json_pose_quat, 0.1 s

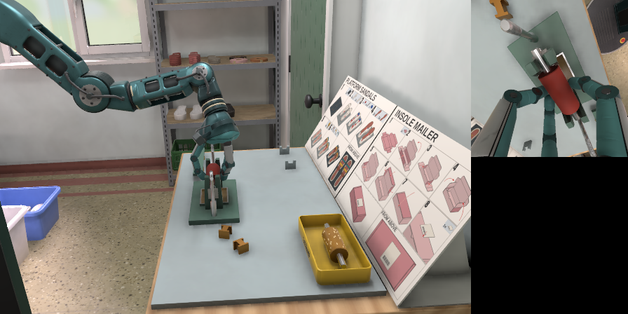R 605 -33 993, -1 -2 -100, -53 85 -1, 26, tips 0 -12 151, 38 22 152, -8 5 151. Base. Camera 656 -984 1413, -1 93 -37, 100 0 -4
{"arm": {"position": [0.605, -0.033, 0.993], "rotation": [0.005, 0.274, -0.962, 0.007], "gripper": 0.026, "thumb": [0.000, -0.012, 0.151], "index": [0.038, 0.022, 0.152], "middle": [-0.008, 0.005, 0.151]}, "base": [0.000, 0.000, 0.000]}

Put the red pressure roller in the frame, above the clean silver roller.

{"arm": {"position": [0.606, -0.033, 0.994], "gripper": 0.090, "thumb": [0.000, -0.054, 0.151], "index": [0.047, 0.027, 0.152], "middle": [-0.051, 0.030, 0.151]}}
